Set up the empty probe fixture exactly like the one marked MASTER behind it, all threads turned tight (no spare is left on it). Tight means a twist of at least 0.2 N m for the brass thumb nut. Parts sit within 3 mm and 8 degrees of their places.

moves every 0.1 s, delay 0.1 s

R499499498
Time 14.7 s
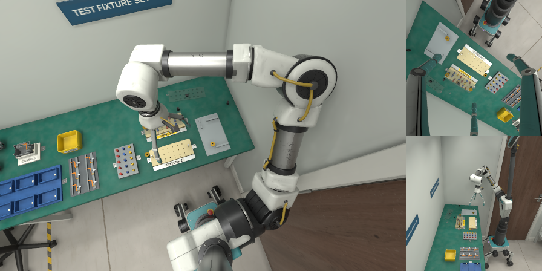C569 R463659314500600500409500458175t500404700i583548700m417548700e552584316

B500503498
B502510493
B504519485
B506530477
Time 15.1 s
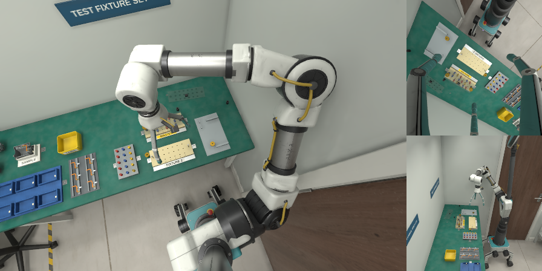C569 R462659313499600500409499458175t500404700i583548700m417548700e549584315

B507540471
R496499497 B509548465
B511554459
B513560454
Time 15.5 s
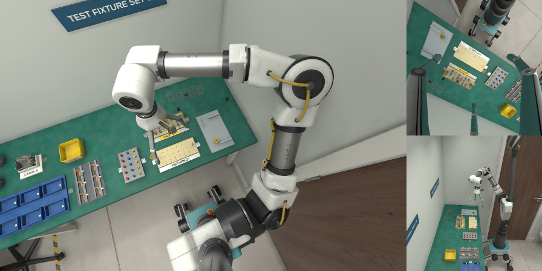C569 R461659313500600500409500458175t500404700i583548700m417548700e548584315

B514565450
B515568448
B515569447
B515570447
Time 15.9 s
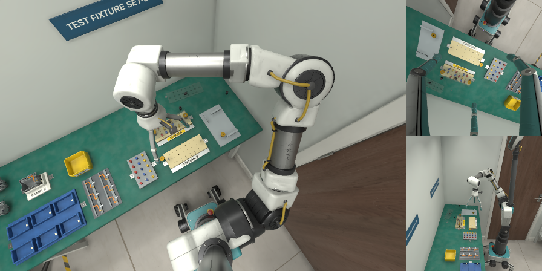C569 R462659313500600500409500458175t500404700i583548700m417548700e550584315

B515569447
B515566449
B514562452
B512557456
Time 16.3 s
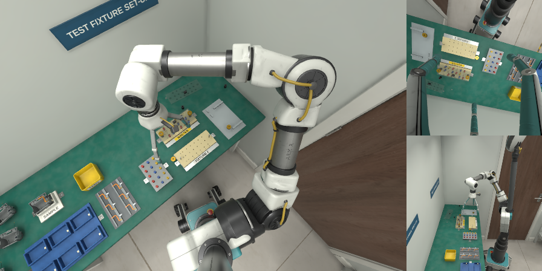C569 R464659314500600500409500458175t500404700i583548700m417548700e554584318

B510551461
B509543468
B507534474
B505525481
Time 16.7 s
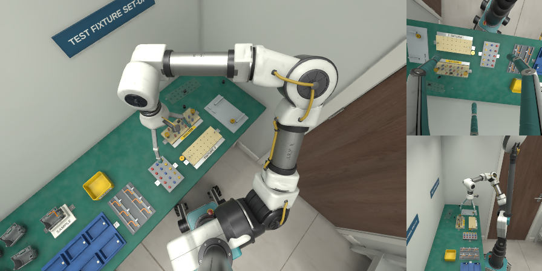C569 R464659314500600500409500458175t500404700i583548700m417548700e555584317

B502515489
hold
hold
hold
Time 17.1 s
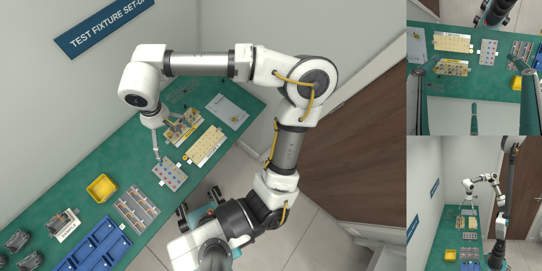C569 R465659314500600500409500458175t500404700i583548700m417548700e555584317

hold
hold
hold
hold
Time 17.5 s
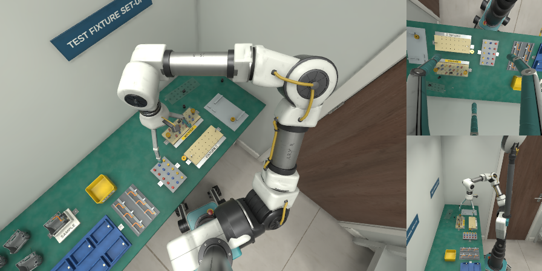C569 R463659314500600500409500458175t500404700i583548700m417548700e553584316

Re500508509
Re500518519
Re499527527
Re497532530
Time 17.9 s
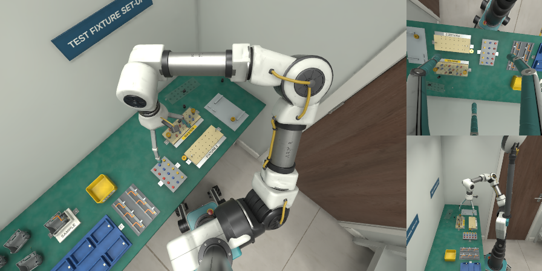C569 R463659314500600500409500458175t500404700i583548700m417548700e552588320

Re496533529
Re494533527
Re495525520
hold
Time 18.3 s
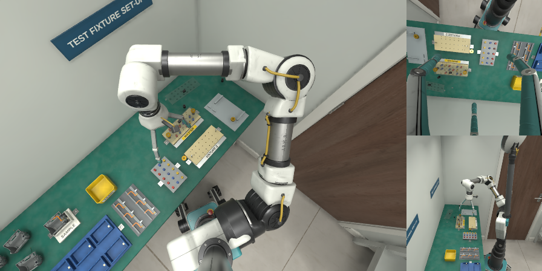C569 R463659314500600500409500458175t500404700i583548700m417548700e550598329

hold
hold
hold
hold
R500507507t500504500i496498500m504498500
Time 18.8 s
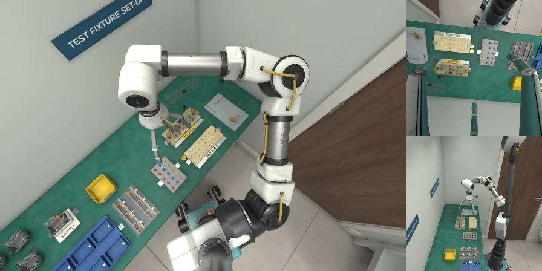C569 R463659314500600500409500458175t500404700i583548700m417548700e550599330

R502514516t500510500i491495500m508495500
R503521524500501500500t500512500i490494500m510494500
R503524528t500511500i491495500m510495500
R503524528t500511500i491495500m510495500
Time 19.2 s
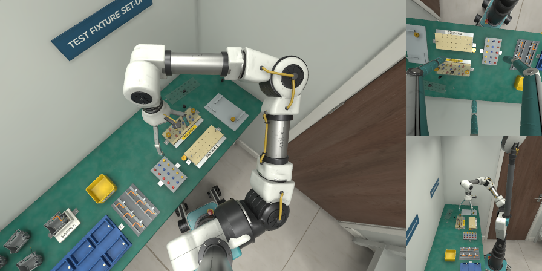C569 R464665321500600499409500459152t500417700i572541700m428541700e552603332

R502525528t500511500i491495500m509495500
R502524528500501500500t500511500i491495500m509494500
R503525529t500511500i491494500m509494500
R503525528t500511500i490494500m509494500
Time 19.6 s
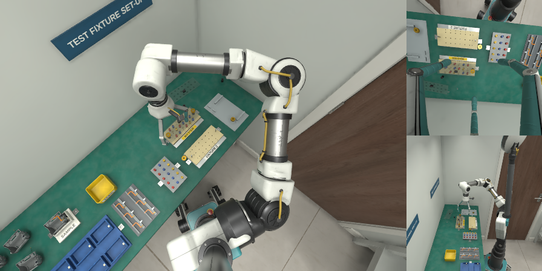C569 R465674331500600499409500460124t500432700i560535700m441534700e553609336

R503525529501501500500t500511500i490494500m510495500
R503525528t500511500i490495500m510495500
R503525528501501500500t500511500i490495500m510494500
R502524528t500511500i490494500m510494500
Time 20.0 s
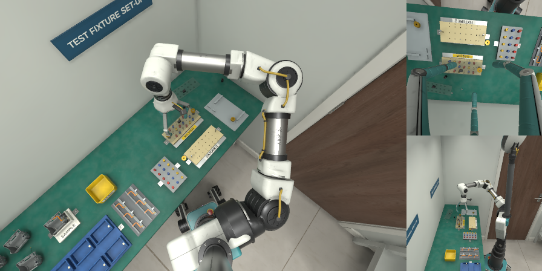C569 R466683341500600499408500461095t500447700i547527700m453527700e555614338

R502524529501501500500t500512500i490494500m510494500
R503524529t500512500i490494500m510494500
R503524529500501500500t500512500i490494500m510494500
R503524528500501500500t500512500i489494500m511494500
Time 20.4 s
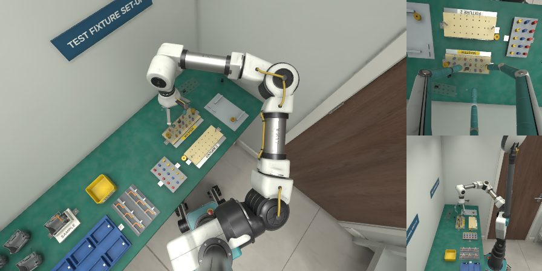C569 R467691351500600500408500461064t500463700i534520700m466520700e555620340

R503525528500502500500t500513500i489494500m511494500
R502525528t500512500i489494500m511494500
R503525528t500506500i495497500m505497500
R503524529501501500500t500503500i495497500m505497500
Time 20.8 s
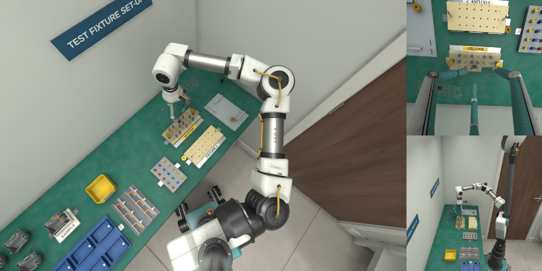C569 R468700361500600499407500463035t500478700i522513700m479512700e555625342

R503525528t500504499i496497499m504497499
R502524528501501500500t500509498i490494497m510494497
R503525528t500501499i498499499m502499499
R502524529501501500500t500497501i502501501m498501501
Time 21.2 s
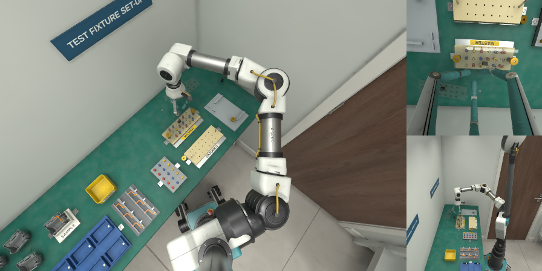C569 R469709371500600499407500464019t500484698i514508698m486508698e554630344

R503525529t500495501
R503524529501501500500
R503524528
R503523527e491513503
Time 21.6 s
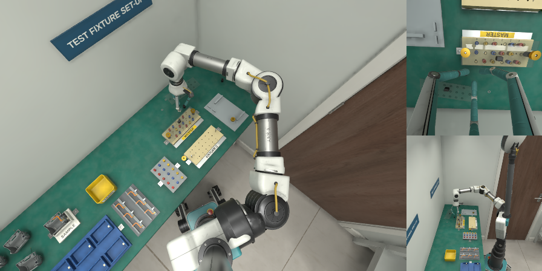C569 R470718382500600499406500465029t500479699i518510699m482510700e552636345

R502521524e490513503
R501514516
hold
hold
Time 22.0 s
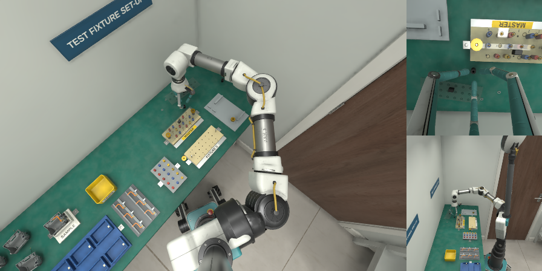C569 R471723388500600500406500465029t500479699i518510699m482510700e549639346

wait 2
R500498499500501500500
R500500499
R499510499
R499521500
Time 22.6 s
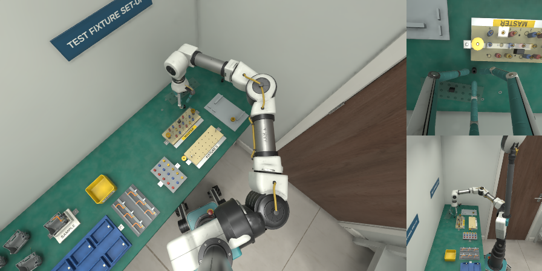C569 R471723388500600500406500466029t500479699i518510699m482510700e549639346

R499527500
R499524499
R499515498
hold
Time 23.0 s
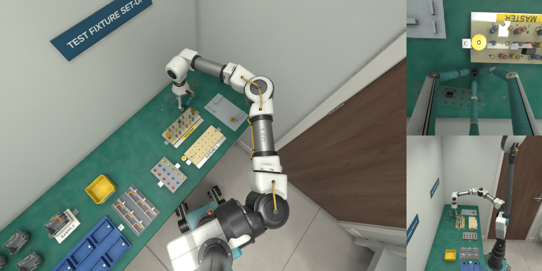C569 R471732388500600500406500466029t500479699i518510699m482510700e548643346

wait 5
R500498498
hold
hold
hold
R500498499t500502500i497499500m503499500
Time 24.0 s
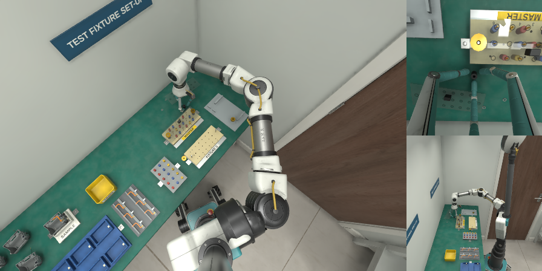C569 R471733388500600500406500466029t500479699i518510700m482510700e549643347

Rt500505500i496498500m504498500
Ri496498500m504498500
Rt500505500i496497500m504497500
Rt500501500i498499500m502499500
Rt500508497i490494496m510494496
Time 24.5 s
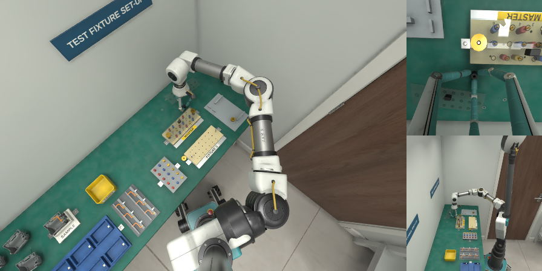C569 R471733388500600500406500466017t500485699i513507700m487507700e549643347

Rt500502500i498499500m502499500
Rt500504499i494497498m506497498
Rt500510497i487492495m514492495
Rt500515494i480488491m520488491
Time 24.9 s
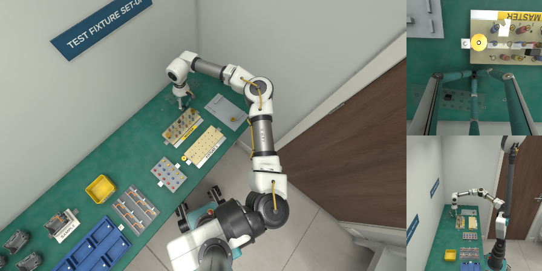C569 R471733388500600500406500466012t500487699i511506699m490506699e549643347

R499497498t500513495i483490493m517490493
R500487497t500511496i486491494m514491494
R500475494i487492494m512491494
R503460482501496500500t500509497i488492495
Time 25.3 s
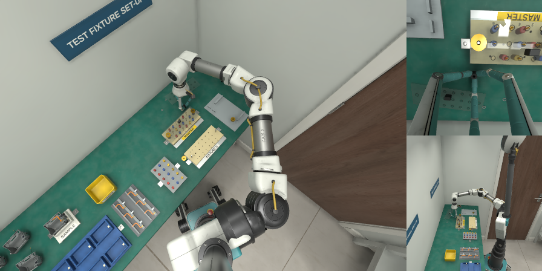C569 R471731387500600500406500466010t500488698i510506699m491506699e549642346

R505453466500493500500m511491495
R508456446500489500500
R510465433500487500500
R512477424500485500500e532483492
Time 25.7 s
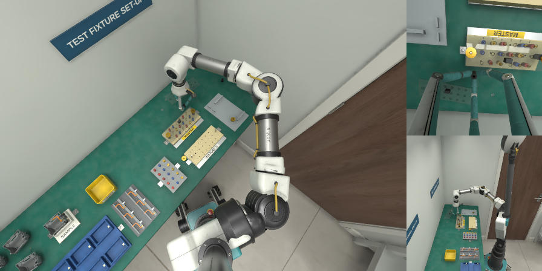C569 R473716373500600501410500456010t500488698i510506698m491506698e558633344

R513485421499484499500e527485492
R513490419499484499500
R513492419499484499500
R513493418499484500500
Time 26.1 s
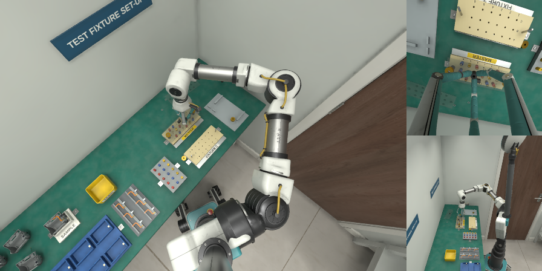C569 R477712351500600501418501442010t500488698i510506698m491506698e565629342

R513493419499485500500
R512495420499486500500e504491496
R511500425499488499500e498490498
R508510443499492499500
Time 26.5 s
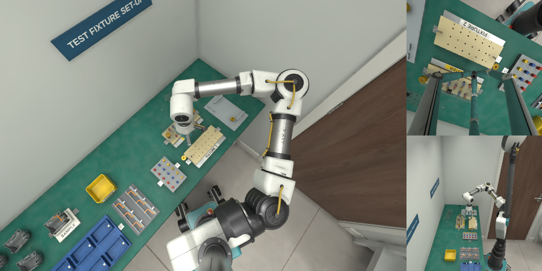C569 R481710324499600501430500429010t500488698i510506698m491506698e567625341

R506518464499495499500
R503517483
R501510493
hold
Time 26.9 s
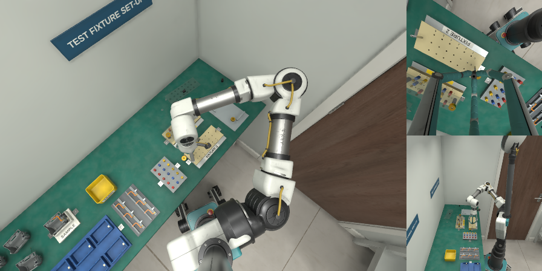C569 R484715311500600501434501425010t500488698i509506698m491506698e565626341

Rt500511497i488491495m512491495
hold
hold
Rt500510496i489492495m511491495
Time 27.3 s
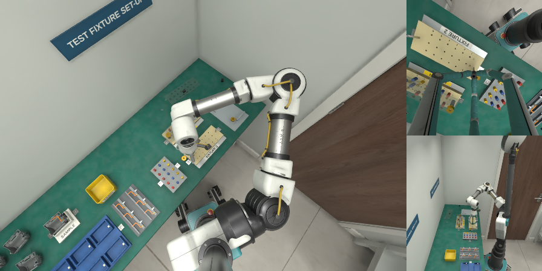C569 R484716311500600500434500425010t500487699i510505699m491505698e565626341

R500500499t500509497i490493496m509492496
R500502499501500499500
R500505499t500510497m510491496
R499507498501500498500i489492495m510491495
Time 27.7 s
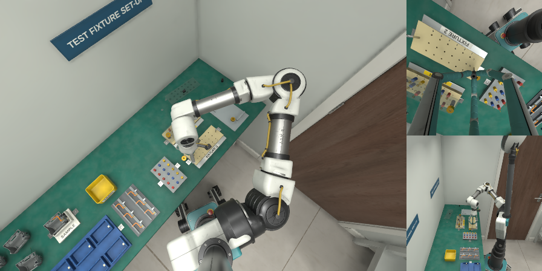C569 R484716311501600501434501425010t500487699i510505699m490505699e564626341

R499510498
R499516498
R500522499
R500524499
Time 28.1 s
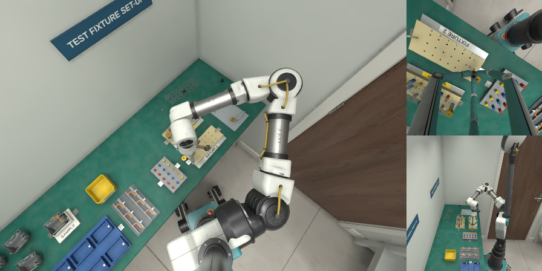C569 R484720311502600501434502425010t500487699i510505698m490505698e562628343

R500522499
R499515498
hold
hold
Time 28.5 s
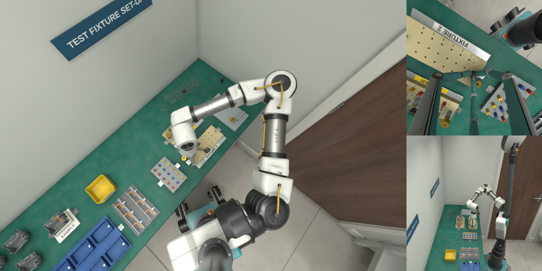C569 R484727311502600501434502425010t500487699i510505698m490505698e561631344

hold
R500500499t500505498i495496498m505496498
Rt500499500i500500501m501500500
Ri501500500m499500500
Rt500499500i501501500m499501500
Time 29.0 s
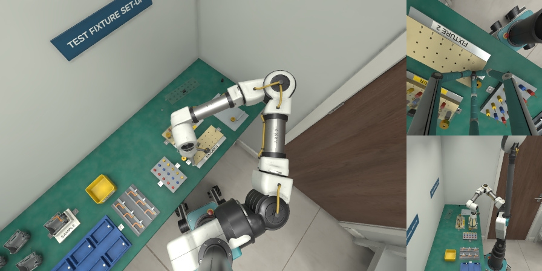C569 R484728311502600501434502425012t500486699i511506699m490505699e561631344

Rt500498500i502501499m498501500
Rt500497500i502501500m497501500
Ri502501500
Ri503502500m497502500
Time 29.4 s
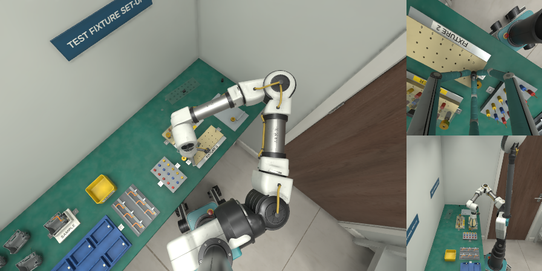C569 R484728311502600501434502425018t500483699i512507698m487506699e561631344

R499492499i503502501m498502501
R499481499t500499501m498502501
R501466503
R504452510501500500500i501501500e521480490
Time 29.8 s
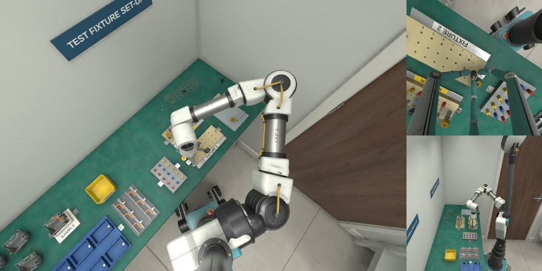C569 R484725311502600501434502425023t500481700i516509699m484509699e562629343

R510455527502500499500e529483489
R517471546502500498500e534494490
R522491562503500497500e536506493
R526503571503499497500e533513494
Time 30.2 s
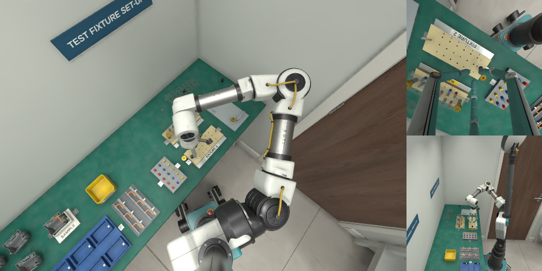C569 R487712322503600503434504425024t500481700i516509699m484509700e572626340

R526507573505499496500e528514496
R526507573505499496500e522511496
R526507573506500496500
R526507573506500496500
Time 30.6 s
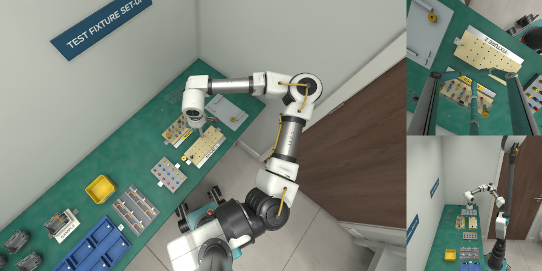C569 R496714347507600507435510424024t500481700i517509699m484509700e580629338

R526508573506500496500
R526508573506499495500
R526507573506499495500
R526507573506499495500e495504503
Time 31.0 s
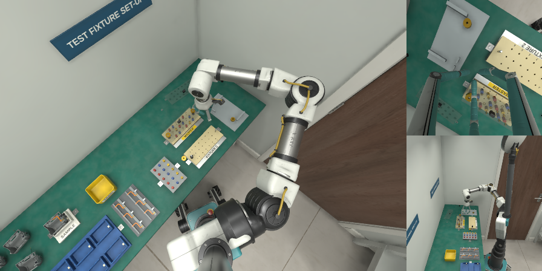C569 R505717372511599512436517425024t500481700i517509699m484509700e581633338

R526507573507500496500e493505504
R526506573507500496500
R526507573506500496500
R527507573506499496500
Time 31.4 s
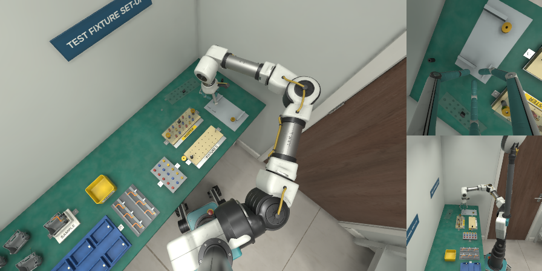C569 R515720397516597518437524426024t500481700i517509699m484509700e578634339

R526507572506499496500
R526506571505499496500
R522505563505499497500
R518504552
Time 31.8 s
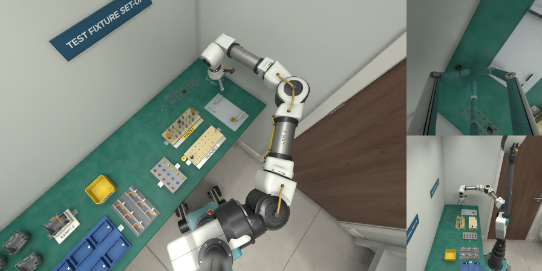C569 R524722422520595523439531427024t500481700i517509699m484509700e570639343

R512502534503500499500
R506500517
R502499505
hold
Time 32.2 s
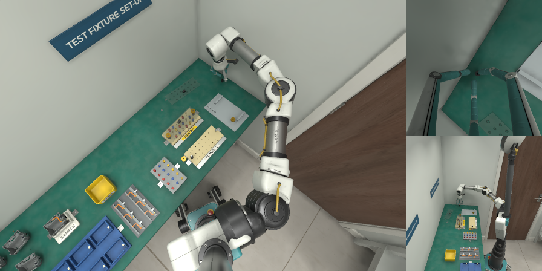C569 R528723434521594525440533427024t500481700i517509699m484509700e566641344

hold
Rt500512499i503502500m497502500
R499499499t500521493
Rt500521492i502501500
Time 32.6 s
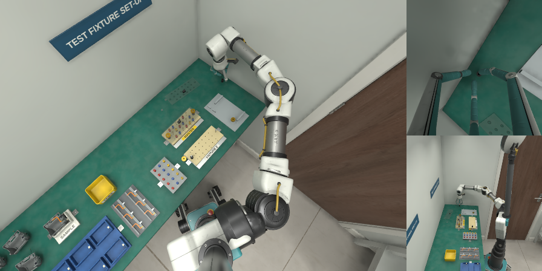C569 R528723434522594526440533428020t500494698i519511699m482510700e566641344

Rt500520491m499501500
Rt500519490
R500498498t500519489
Rt500518488
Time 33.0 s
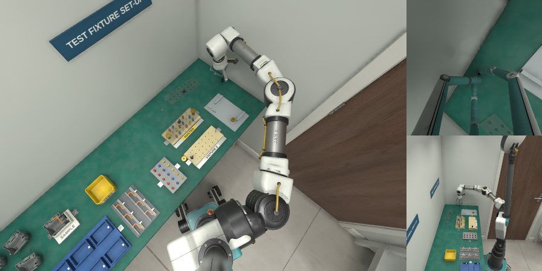C569 R528724434522594526440533428030t500520684i519511699m481511700e565641344

Rt500515490
Rt500511493
hold
hold
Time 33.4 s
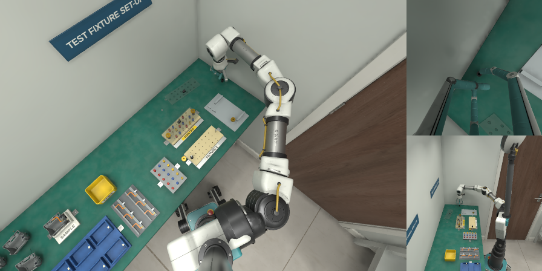C569 R528723434522594526440533428041t500537673i519511699m481511700e566641344

R500508498501500500500
R500518499502500499500
R500523499
R500520499
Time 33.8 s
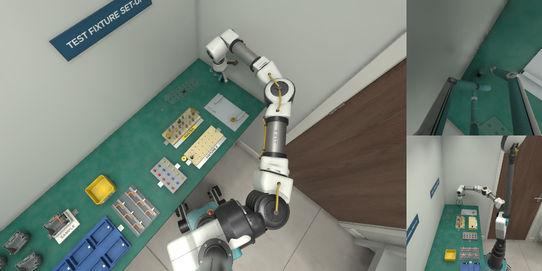C569 R529728435522594527440535428041t500537673i519511699m481511700e566643344

R499512498
hold
hold
hold
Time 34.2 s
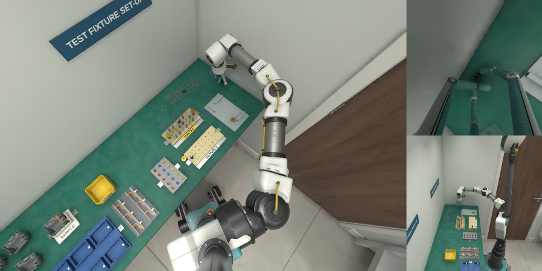C569 R528732435522594527440535428041t500537673i519511699m481511700e566645344

Ri497499501m503498501
hold
Ri497498501m503498501
Ri496497500m505497500
Ri496497500m505497499
